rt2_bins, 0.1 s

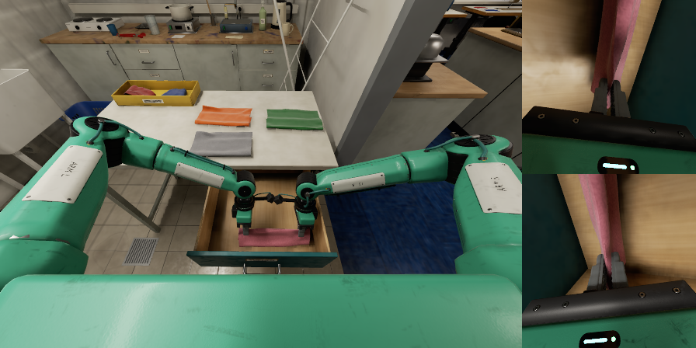R 364 -150 736, -37 -1 -93, 93 0 -37, 9. L 369 55 737, -38 1 -93, -92 1 38, 6. Base. Head 0 52. Camera 131 -1 1385, 62 0 -79, 0 -100 0

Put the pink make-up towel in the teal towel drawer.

0 132 128 125 128 128 128 243 132 128 125 128 128 128 244 128 128 128 128 128
